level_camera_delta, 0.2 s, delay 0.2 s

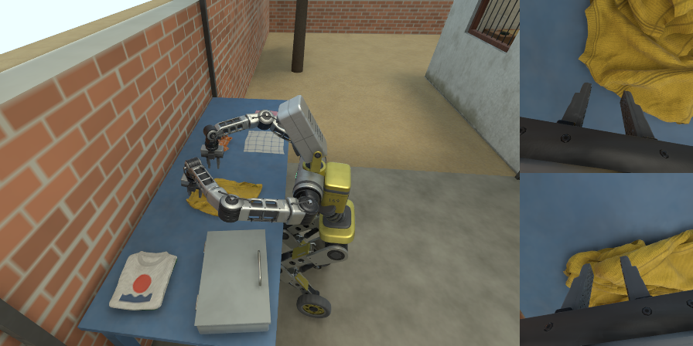R -259 892 1115, -5 100 0, 100 5 -3, 37. L -329 916 926, -16 98 15, 98 18 -12, 40. Base. Camera 1013, -1 65 76, 100 1 0

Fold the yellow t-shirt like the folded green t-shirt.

R496509477500505498500 L580489492492499490500 B500500500
